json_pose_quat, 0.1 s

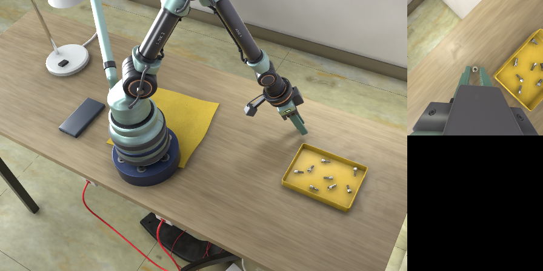R 410 -44 29, 41 -4 -91, -10 -99 0, 22. Camera 76 -762 980, 7 63 -78, 97 -24 -11
{"arm": {"position": [0.410, -0.044, 0.029], "rotation": [0.012, 0.977, -0.050, 0.208], "gripper": 0.022}}

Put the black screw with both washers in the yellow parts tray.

{"arm": {"gripper": 0.000}}
